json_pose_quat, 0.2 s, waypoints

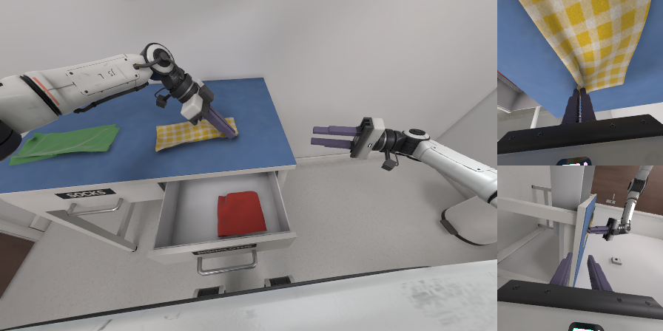R 536 -278 773, 37 92 -13, 0 14 99, 38. L 574 -2 781, -3 -57 -82, 100 -5 0, 5. Base. Head -7 52. Camera 145 -9 1147, 62 -7 -78, -12 -99 0
{"right": {"position": [0.536, -0.278, 0.773], "rotation": [0.143, 0.121, 0.742, 0.644], "gripper": 0.038}, "left": {"position": [0.574, -0.002, 0.781], "rotation": [0.206, 0.690, 0.659, -0.216], "gripper": 0.005}, "base": [0.000, 0.000, 0.000], "head": [-0.121, 0.900]}

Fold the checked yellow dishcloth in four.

{"left": {"position": [0.570, -0.016, 0.782], "rotation": [0.208, 0.692, 0.656, -0.220]}, "head": [-0.119, 0.901]}
